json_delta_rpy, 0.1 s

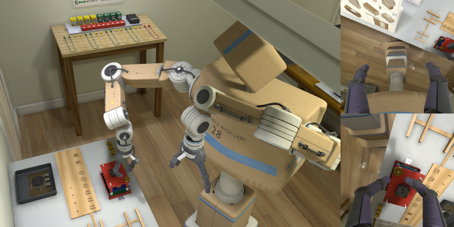R 245 -379 943, 1 0 -100, 99 -11 1, 33, tips 0 -25 146, 0 25 146. L 284 -20 1233, 0 0 -100, 0 -100 0, 126, tips 0 75 146, 0 -74 147. Base. Camera 915 410 2095, -60 -50 -62, -67 74 5

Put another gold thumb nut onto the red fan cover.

{"right": {"position": {"x": -7.7, "y": -16.4, "z": 0.4}, "rotation": {"roll": 0.1, "pitch": -0.2, "yaw": 9.9}}}
